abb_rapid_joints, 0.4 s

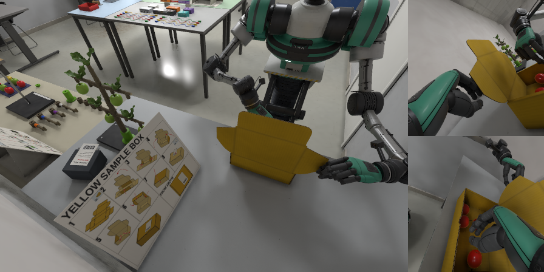R joints 46 32 -43 105 66 -76 -23, 469 -38 886, 0 0 -100, 31 95 0, 5, tips 15 37 124, 24 56 126, 6 57 125, -10 40 67, -22 39 60. L joints 41 16 9 63 94 -81 -80, 617 190 933, 32 -70 -64, -27 58 -77, 5, tips 15 -37 124, 23 -57 125, 6 -57 125, -10 -40 66, -22 -39 60. Torso joints 253. Base. Camera 1045 14 1497, -57 -33 -75, -44 90 -6
T_ROB_R: MoveAbsJ [45.9,32.3,-43.2,105.2,65.9,-76.1,-22.8], vmax, fine, tool0;
T_ROB_R: g_MoveTo 5.0;
T_ROB_R: Set_thumb [14.8,36.7,124.4];
T_ROB_R: Set_index [23.7,56.4,125.7];
T_ROB_R: Set_middle [6.2,57.1,125.3];
T_ROB_R: Set_ring [-9.8,40.1,66.6];
T_ROB_R: Set_little [-21.7,39.1,60.0];
T_ROB_L: MoveAbsJ [40.6,15.8,8.6,62.7,93.7,-80.9,-80.4], vmax, fine, tool0;
T_ROB_L: g_MoveTo 5.3;
T_ROB_L: Set_thumb [15.3,-36.6,124.0];
T_ROB_L: Set_index [23.3,-57.1,125.1];
T_ROB_L: Set_middle [6.1,-56.6,125.1];
T_ROB_L: Set_ring [-9.6,-40.0,66.1];
T_ROB_L: Set_little [-21.6,-39.0,59.6];
Set_torso [252.7];
Set_base [0.0,0.0,0.0];

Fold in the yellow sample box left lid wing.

T_ROB_R: MoveAbsJ [41.7,32.2,-45.1,101.9,63.7,-70.7,-26.8], vmax, fine, tool0;
T_ROB_R: g_MoveTo 4.9;
T_ROB_R: Set_thumb [14.8,36.8,124.4];
T_ROB_R: Set_index [23.7,56.3,125.7];
T_ROB_R: Set_middle [6.1,56.5,125.4];
T_ROB_R: Set_ring [-9.8,40.2,66.8];
T_ROB_R: Set_little [-21.4,39.1,60.3];
T_ROB_L: g_MoveTo 4.9;
T_ROB_L: Set_thumb [15.3,-36.3,123.9];
T_ROB_L: Set_index [23.4,-56.4,125.2];
T_ROB_L: Set_middle [6.6,-56.4,125.0];
T_ROB_L: Set_ring [-10.0,-39.9,65.9];
T_ROB_L: Set_little [-21.4,-39.4,59.5];
Set_base [-0.1,0.2,0.0];
